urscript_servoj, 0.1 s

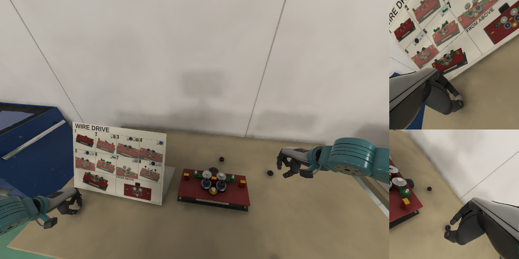R joints 49 89 -60 129 50 -53 54, 409 -370 163, 0 0 -100, 100 0 0, 9, tips 15 30 125, 16 64 126, 6 43 74. L joints 53 79 -86 102 39 -25 50, 429 429 17, 0 0 -100, -100 8 0, 5, tips 15 -32 125, 16 -59 126, 6 -44 74. Torso joints 378. Base. Camera 132 -9 598, 79 -9 -61, -11 -99 0
servoj([0.8600, 1.5519, -1.0464, 2.2506, 0.8740, -0.9226, 0.9350]) # right
rq_move(232) # right
set_thumb([0.015, 0.030, 0.125]) # right
set_index([0.016, 0.064, 0.126]) # right
set_middle([0.006, 0.043, 0.074]) # right
servoj([0.9198, 1.3847, -1.4933, 1.7768, 0.6889, -0.4408, 0.8644]) # left
rq_move(243) # left
set_thumb([0.015, -0.032, 0.125]) # left
set_index([0.016, -0.059, 0.126]) # left
set_middle([0.006, -0.044, 0.074]) # left
set_torso([0.378])
set_base([0.000, 0.000, 0.0000])

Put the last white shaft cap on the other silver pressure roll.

set_thumb([0.015, 0.029, 0.125]) # right
set_index([0.016, 0.063, 0.126]) # right
servoj([0.9243, 1.3895, -1.4926, 1.7834, 0.6964, -0.4454, 0.8585]) # left
rq_move(255) # left
set_thumb([0.016, -0.041, 0.122]) # left
set_index([0.017, -0.052, 0.123]) # left
set_middle([0.006, -0.043, 0.072]) # left
set_base([0.000, 0.000, 0.0003])
